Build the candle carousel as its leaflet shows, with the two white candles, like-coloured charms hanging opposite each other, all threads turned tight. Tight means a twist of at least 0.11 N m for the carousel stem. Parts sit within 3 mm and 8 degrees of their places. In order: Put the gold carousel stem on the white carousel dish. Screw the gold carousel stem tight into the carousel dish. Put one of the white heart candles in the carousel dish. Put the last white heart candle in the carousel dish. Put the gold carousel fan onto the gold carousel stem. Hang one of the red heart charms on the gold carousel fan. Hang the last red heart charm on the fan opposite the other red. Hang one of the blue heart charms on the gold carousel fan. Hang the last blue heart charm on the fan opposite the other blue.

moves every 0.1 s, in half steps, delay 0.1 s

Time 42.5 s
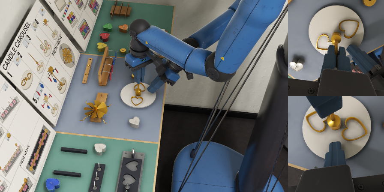C545 R513782538440578482471500596000e609702588 L502766535500600499590500543007e562702484

L500500502502560500500
L500500502
hold
hold
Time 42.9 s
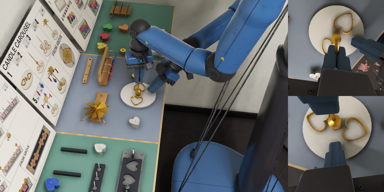C545 R513782538440578482471500596000e609702588 L501766535500600500598500518007e562702484

L500500502500500498526
hold
hold
hold
hold
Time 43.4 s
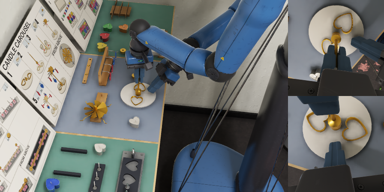C545 R513782538440578482471500596000e609702588 L502766535500600500598500518022e562702484

hold
L500502500514500503500
L500506500541502508500
L500508500559504509500
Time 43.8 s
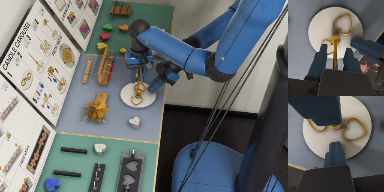C545 R513782538440578482471500596000e609702588 L502766536499600509598499517033e566703479

L500506500567506510500
L498514502563504510500
L496528506549502509500
L496538508534500506500
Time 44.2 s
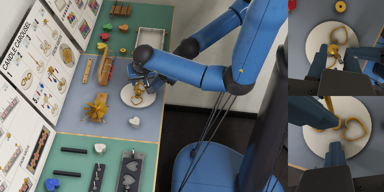C545 R513782538440578482471500596000e609703588 L501769536494585553599499514033e576705471

L498542508520500505500
L498540506510500503500
L500536504
L500524502500500500468
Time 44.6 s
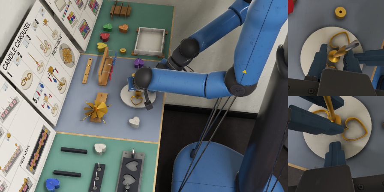C545 R513782538440578482471500596000e609702588 L501778538492576564599500513033e575705472

L500510502
hold
hold
hold
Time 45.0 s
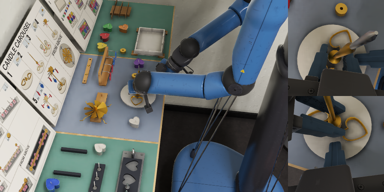C545 R513782538440578482471500596000e609702588 L501780538491577564599500513024e574705472

hold
L502500500500504500500
L502500500500512498500
L502500500500516498500
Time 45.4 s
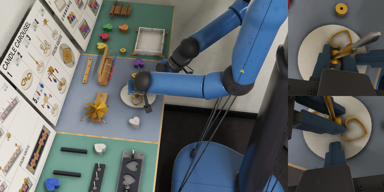C545 R513782538440578482471500596000e609702588 L501780538494577564600500509023e573704472

L502500500500518500500
L502500500500520500500
L502500500500520500500
L502500500500514500500
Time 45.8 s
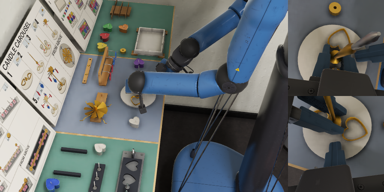C545 R513782538440578482471500596000e609702588 L501780538503577564600500496023e569704474

hold
hold
L502500500500502498510
L502500500500502498509
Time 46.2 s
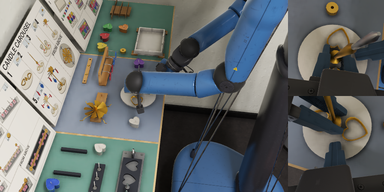C545 R513782538440578482471500596000e609702588 L501780538505577564600500493023e568704474

hold
hold
hold
hold
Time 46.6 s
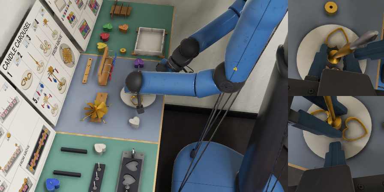C545 R513782538440578482471500596000e609702588 L502780538505577564600499493032e568704474

L498496498
L497486490
L497472480
L497462476
L497462474496496498500
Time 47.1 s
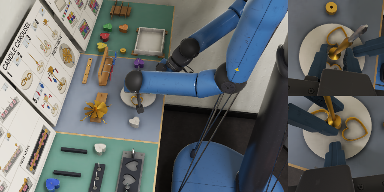C545 R513782538440578482471500596000e609702588 L501775535505577564600499493032e570704473

L496472472481472481500
L494480472468446466524
L488484467464432462500
L480486461464426462500
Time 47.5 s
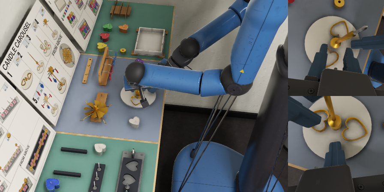C545 R513782538440578482471500596000e609703588 L501769528503586551596484522032e573704472

L474486459470422466500
R502504502 L469486456472418470500
R504492504 L465486452476416471500
R506476504 L465488450479416475500
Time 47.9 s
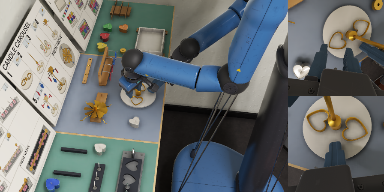C545 R513782538441578482471500596000e610702588 L494766519501595531559475577039e568704474

R506462502 L465490448479416479500
R504456502500500498500 L465490448481414481500
R478448501503502488500 L463492448481414483500
R446440495507502480540 L465496446481414485500
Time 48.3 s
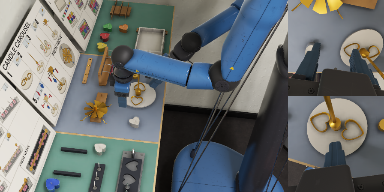C545 R514773539442580483471500596000e611702588 L486764507501599516495484599056e561703475

R423434482505504476540 L463498444481412487500
R414438467501506474540 L463500444481412489500
R415450443495512478540 L467502446481412489500
R423468418487518485540 L469504446479412491500
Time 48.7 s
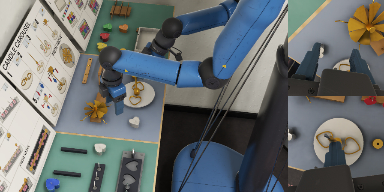C545 R497760534457589486475504597005e591705576 L478764495504600503433500574056e553701476

R448496401479530487540 L471504448478414495500
R470518392477542487530 L475506447478414497500
R500536394485554485500 L477510449476414499500
R526544402495564482500 L479512449474414501500
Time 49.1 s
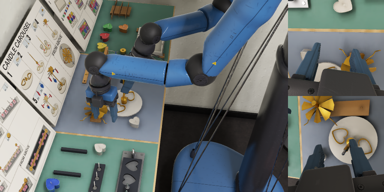C545 R487760512463591484503519598056e574702564 L472765483510599491402511515056e543697476

R542538425505566484500 L481512449472414504500
R534520462507542490500 L485512453474422503500
R513504489504516498500 L492508472484454503500
R502500502 L500500494494484502500
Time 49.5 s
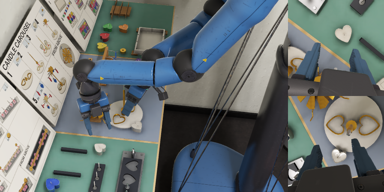C545 R493767499469595500541513590056e569698554 L468768472517597481411507455056e535693475

L502498504498498500500
hold
hold
hold
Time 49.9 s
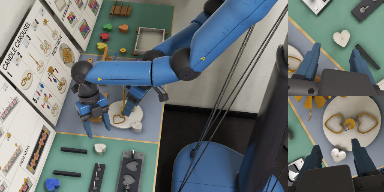C545 R494767499468595500542514590056e569698554 L468768473518596480412506452056e535693475

L500500498
L500500498
R500498500
hold
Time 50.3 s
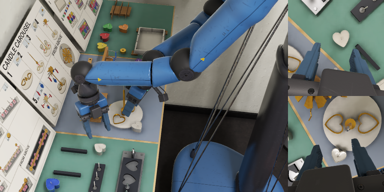C545 R493767499468595500542514590056e569698554 L468768472518596480412506452056e535693475

R500500500
hold
hold
R503498516508482504489
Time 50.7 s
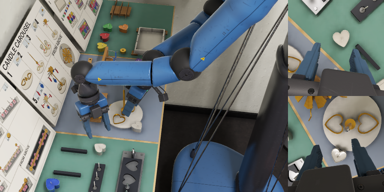C545 R493767499468595500542514590056e569698554 L468768472518596480412506452056e535693475

R506498534514462507500
R506498542517456509500 L502498500
R502498540517458511500
R492498531513468509500
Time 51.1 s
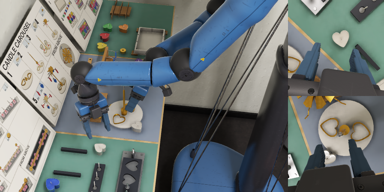C545 R494766506463593501515505599045e575701560 L468768472518596480412506452056e535693475

R479500519508478506500
R470500508
R468502502502498500500
R470500500
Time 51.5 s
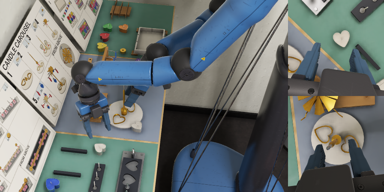C545 R490766510459591500501500600045e573701560 L468768472518596480412506452056e535693475

R476498499500500500460
R488498501500500500460
R496500500500500500460
hold
